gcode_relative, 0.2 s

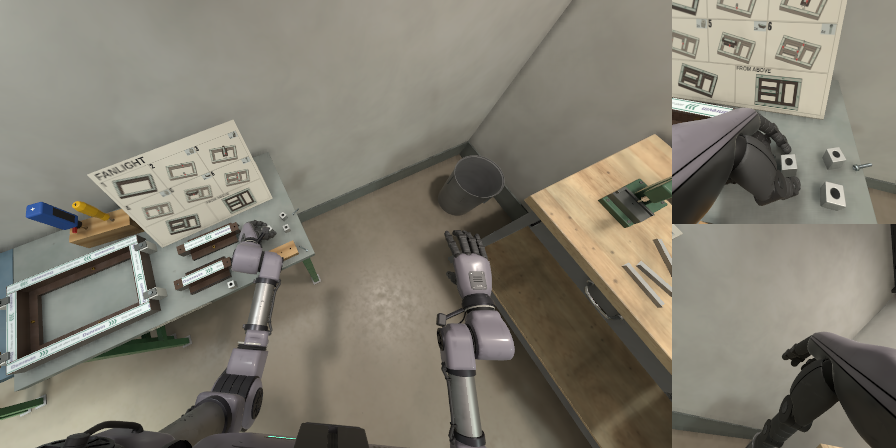R 402 -292 197, 61 -5 -79, 79 14 60, 96, tips 15 -12 123, 26 105 124, 5 106 125, -16 106 122, -40 102 103. L 494 270 23, 42 -37 -83, -49 -86 14, 20, tips 15 -22 124, 23 -70 126, 5 -44 75, -11 -40 67, -27 -38 59. Base. Camera 216 4 845, 36 3 -93, 8 -100 0

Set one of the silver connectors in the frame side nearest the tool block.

T2 G91 G1 X0.0 Y0.0 Z0.0 A0.0 B0.0 C0.0 S12.0
T2 M100 (thumb) 0.1 -5.8 0.0
T2 M100 (index) -0.2 7.2 -0.2
